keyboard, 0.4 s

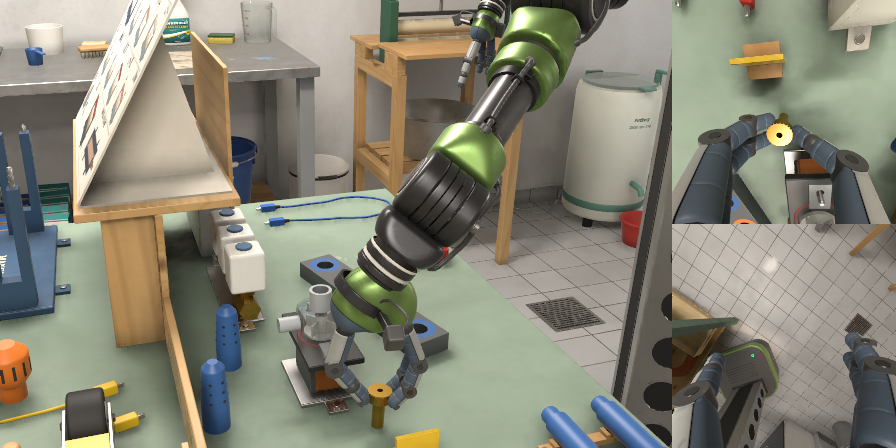R 332 376 1798, -13 99 11, 51 -3 86, 126, tips 0 -75 146, 12 74 147, -12 74 147. L 47 500 696, 5 100 1, -99 5 -13, 16, tips 0 15 145, 12 -18 147, -12 -19 147. Base. Camera 548, 0 39 92, 100 -1 0

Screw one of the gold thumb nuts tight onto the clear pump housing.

L> a13 r71 w10 q5 x15
